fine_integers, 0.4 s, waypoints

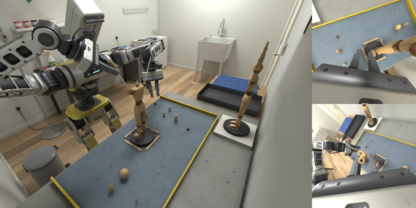R 440 -113 447, 33 71 -62, 70 -62 -34, 19. L 457 105 243, 41 -29 -87, -57 -82 1, 23. Base. Camera 867 -454 643, -49 68 -55, 82 58 -2
44030,-11302,44739,-22343,-7997,-8112,1946,45702,10512,24316,27558,-8623,7382,2291,0,0,0

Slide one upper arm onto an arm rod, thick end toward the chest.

44007,-9921,42091,-22343,-8004,-8117,1746,45716,10519,24253,27553,-8571,7548,2291,21,0,0
